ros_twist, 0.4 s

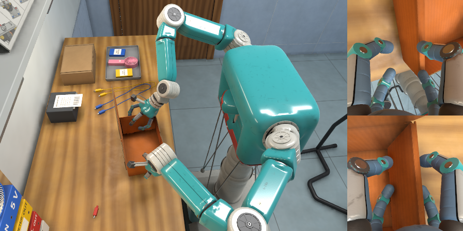R 511 -44 55, 64 5 -76, -51 -72 -47, 53, tips 0 -30 123, 33 0 123, 0 36 124, -33 0 124. L 446 196 79, 7 -43 -90, 70 -62 35, 46, tips 0 30 123, 29 0 123, 0 -29 123, -37 0 125. Base. Camera 474 725 958, -11 -65 -75, -99 12 3

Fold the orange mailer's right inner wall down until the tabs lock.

right_twist: {linear: {x: 0.000, y: -0.008, z: -0.030}, angular: {x: -0.05, y: -0.02, z: -0.05}}
right_gripper: {position: 0.043}
right_thumb: {thumb_x: 0.000, thumb_y: 0.013, thumb_z: 0.000}
right_index: {index_x: 0.002, index_y: 0.000, index_z: -0.002}
right_middle: {middle_x: 0.000, middle_y: 0.000, middle_z: 0.000}
right_ring: {ring_x: 0.006, ring_y: 0.000, ring_z: -0.002}
left_twist: {linear: {x: 0.000, y: 0.000, z: 0.000}, angular: {x: 0.00, y: 0.00, z: 0.00}}
left_gripper: {position: 0.046}
left_thumb: {thumb_x: 0.000, thumb_y: 0.000, thumb_z: 0.000}
left_index: {index_x: 0.000, index_y: 0.000, index_z: 0.000}
left_middle: {middle_x: 0.000, middle_y: 0.000, middle_z: 0.000}
left_ring: {ring_x: 0.017, ring_y: 0.000, ring_z: -0.002}
cmd_vel: {linear: {x: 0.000, y: 0.000}, angular: {z: 0.000}}
